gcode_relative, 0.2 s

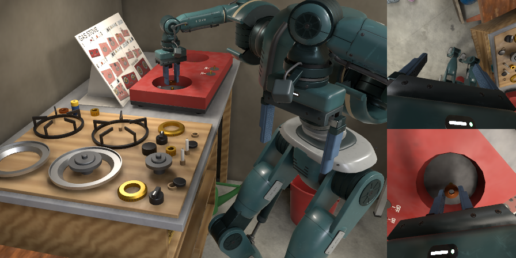R 170 -547 83, 0 0 -100, 100 10 0, 32. L 315 272 269, 0 0 -100, 22 -98 0, 110. Base. Camera 699 643 586, -41 -78 -48, -89 46 0

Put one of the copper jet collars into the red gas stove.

T1 G91 G1 X-1.3 Y0.0 Z-11.7 A0.2 B0.2 C0.3 S1.2
